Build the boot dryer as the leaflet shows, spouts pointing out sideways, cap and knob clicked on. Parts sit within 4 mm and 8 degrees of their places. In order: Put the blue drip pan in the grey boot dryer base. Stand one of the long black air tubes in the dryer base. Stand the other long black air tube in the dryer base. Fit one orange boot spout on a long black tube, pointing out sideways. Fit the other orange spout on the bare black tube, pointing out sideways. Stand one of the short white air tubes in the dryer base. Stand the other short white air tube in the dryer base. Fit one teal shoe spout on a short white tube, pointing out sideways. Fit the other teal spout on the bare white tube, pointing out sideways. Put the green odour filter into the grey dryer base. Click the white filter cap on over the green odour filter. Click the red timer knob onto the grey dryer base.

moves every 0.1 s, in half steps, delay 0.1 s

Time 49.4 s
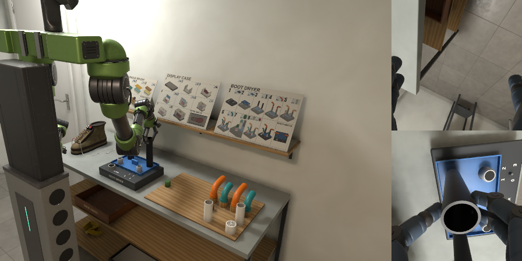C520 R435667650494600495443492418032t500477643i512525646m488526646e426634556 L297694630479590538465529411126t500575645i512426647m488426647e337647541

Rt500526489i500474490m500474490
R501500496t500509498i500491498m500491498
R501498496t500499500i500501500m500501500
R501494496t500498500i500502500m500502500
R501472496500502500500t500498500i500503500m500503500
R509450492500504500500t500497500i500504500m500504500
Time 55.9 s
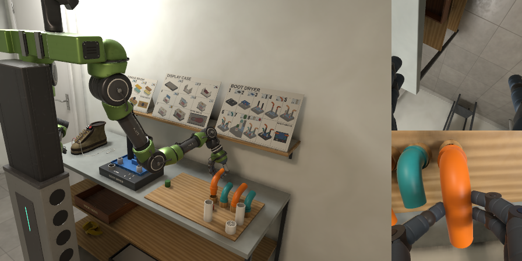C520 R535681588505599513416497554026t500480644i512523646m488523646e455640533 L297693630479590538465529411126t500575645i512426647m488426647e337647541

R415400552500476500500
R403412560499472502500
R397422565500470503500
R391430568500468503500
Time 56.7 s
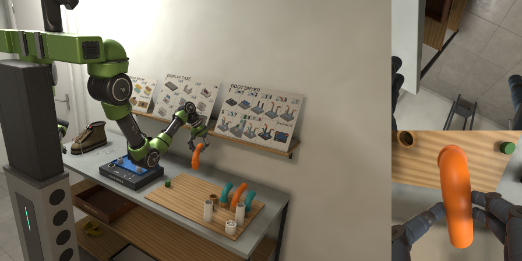C520 R504657608500599514403496526026t500480644i512523646m488523646e446640540 L297693630479590538465529411126t500575645i512426647m488426647e337647541

R385450573502464501500
R383452575500464503500
R382456573500464503500
R382456573500464503500
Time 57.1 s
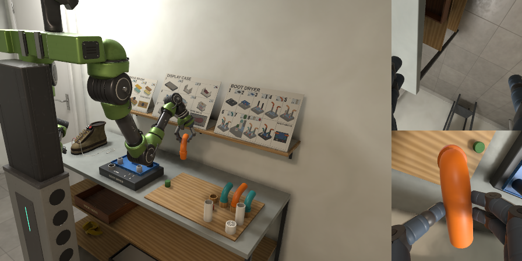C520 R482648622496599514400495503026t500480644i512523646m488523646e441638547 L297694630479590538465529411126t500575645i512426647m488426647e337647541

R382460573502462501500
R382460573503462503500
R380464575503462503500
R382464576503464503500t500535480m500467485
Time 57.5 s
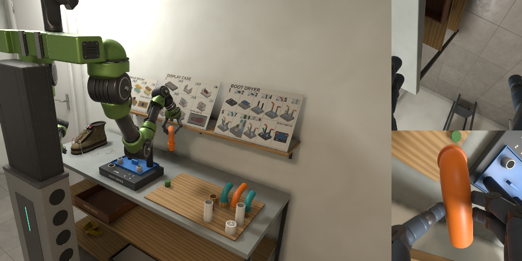C520 R465642633493599513401495485026t500480644i512523646m488523646e435634555 L297694630479590538465529411126t500575645i512426647m488426647e337647541

R380466575500462503500
R380468575500462503500
R380470575502462501500
R380472575502462501500
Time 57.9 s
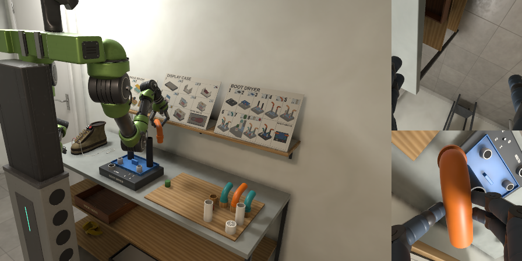C520 R445637646489599511407494464026t500480644i512523646m488523646e428629563 L297694630479590538465529411126t500575645i512426647m488426647e337647541

R380472575502462501500
R379474576502462501500
R379476576503460503500
R379480576503460503500
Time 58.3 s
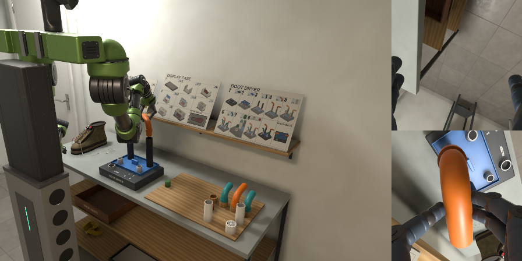C520 R425633659487599508417494445026t500480644i512523646m488523646e420621572 L297694630479590538465529411126t500575645i512426647m488426647e337647541

R379484576503460503500
R380490575502462501500
R382496573502462501500
R395508564503466503500
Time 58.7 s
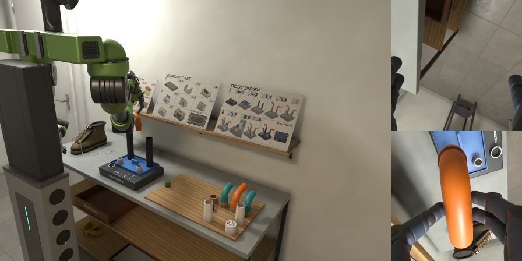C520 R403631673484599505434493425026t500480644i512523646m488523646e412610580 L297694630479590538465529411126t500575645i512426647m488426647e337647541

R417518550503472503500
R449518530
R476510514502492501500t500535481i500467484
hold
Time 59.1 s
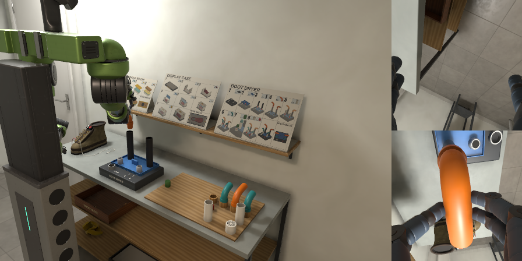C520 R391633680483598503444493418026t500480644i512523646m488523646e408604583 L297694630479590538465529411126t500575645i512426647m488426647e337647541

hold
hold
hold
hold
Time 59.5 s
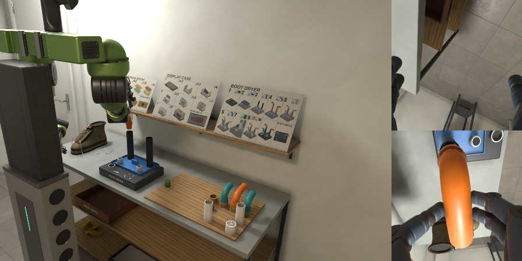C520 R391633681482598504444493418026t500480644i512523646m488523646e408604583 L297694630479590538465529411126t500575645i512426647m488426647e337647541

R503496497
R504496495
R505496494
hold
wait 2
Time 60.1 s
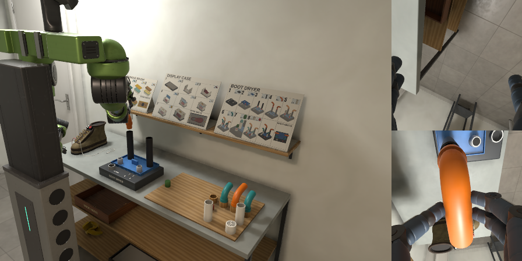C520 R392633680482598504444493418026t500480644i512523646m488523646e408604583 L297694630479590538465529411126t500575645i512426647m488426647e337647541

hold
R498512499498498499500
R497522500497498497500
R497528500
R498526499
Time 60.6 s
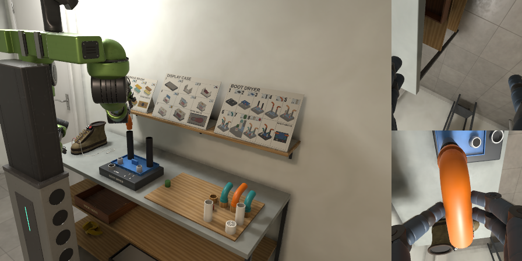C520 R391636681483599502445493417026t500480644i512523646m488523646e408604583 L297694630479590538465529411126t500575645i512426647m488426647e337647541

R500524497500500497500
R500522497
R500524497
R501526496
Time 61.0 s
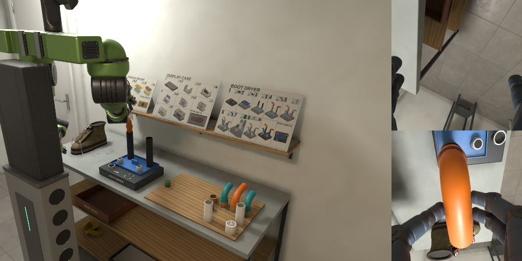C520 R391640681484599502444493417026t500480644i512523646m488523646e407605583 L297694630479590538465529411126t500575645i512426647m488426647e337647541

R501530496
R501532496t500534482m500467484
R501524496
hold
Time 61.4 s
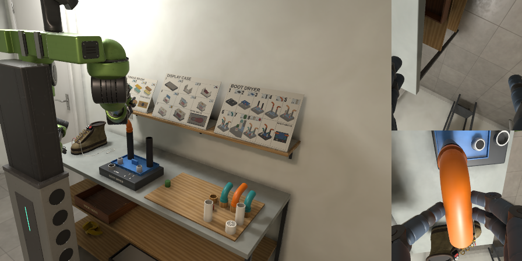C520 R391645681485599502444493417026t500479644i512522646m488523646e408606582 L297694630479590538465529411126t500575645i512426647m488426647e337647541

hold
hold
Rt500519493i500482494m500482494
R501500498t500501500i500499500m500499500
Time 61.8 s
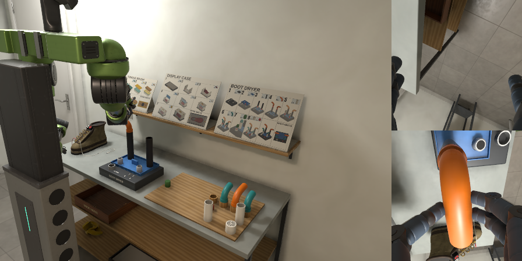C520 R391646681485599502444493417027t500479644i512523646m488523646e408606582 L297694630479590538465529411126t500575645i512426647m488426647e337647541

Rt500499500i500501500m500501500
R503494497t500498500i500503500m500503500
R501474496502500501500t500497500i500503500m500503500
R506452492505502504500t500494500i500505500m500505500
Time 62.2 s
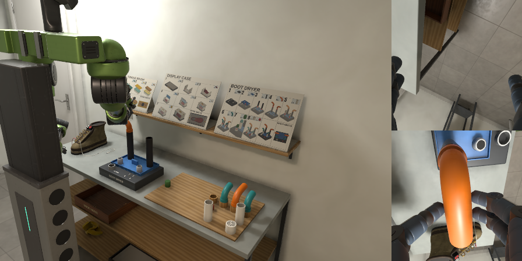C520 R391645681485599502444493417033t500476645i512526646m488526646e408606582 L297694630479590538465529411126t500575645i512426647m488426647e337647541

R525448479518514515500t500493500
R552462460531530528500m500503500
R581484437537548544500t500497501
R602498421535560555500
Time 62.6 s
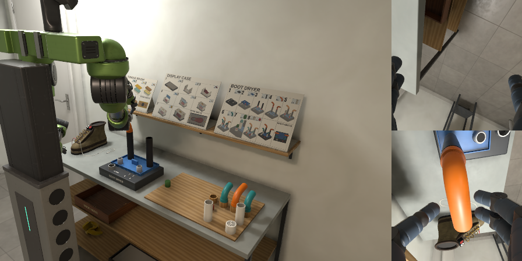C520 R399638675471593522431495427044t500469645i512530647m488530647e413618574 L297694630479590538465529411126t500575645i512426647m488426647e337647541

R614510413527566561500
R620518410520570564500
R620522410513572563500
R620526410510572563500
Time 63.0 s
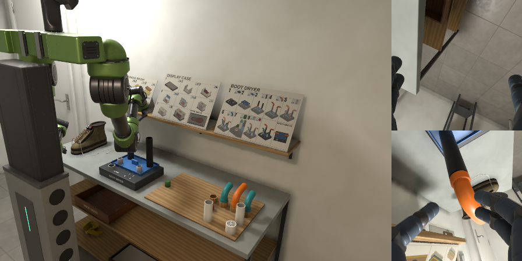C520 R416640664455577545415477453044t500469646i512530647m488530647e425635555 L297694630479590538465529411126t500575645i512426647m488426647e337647541

R620528410506572562500
R620528410504574561500
R618530411501574561500
R617530410501576561500
